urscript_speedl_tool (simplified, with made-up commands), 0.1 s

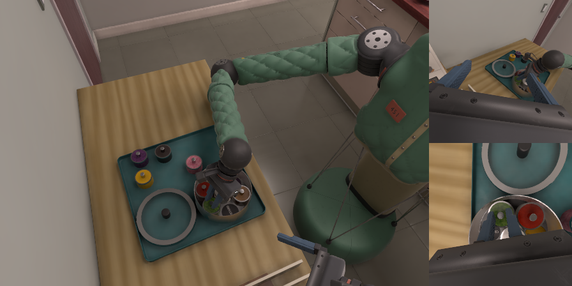R -13 875 390, -32 91 -25, -63 0 78, 22. L 107 610 138, -82 33 46, 50 3 87, 110. Camera 950, 0 82 57, 100 1 0

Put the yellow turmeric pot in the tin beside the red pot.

right: speedl(in_tool([0.083, 0.055, -0.135, -0.04, 0.00, 0.08]), a=5)
right: rq_move(203)
left: speedl(in_tool([0.000, 0.000, 0.000, 0.00, 0.00, 0.00]), a=5)
left: rq_move(0)
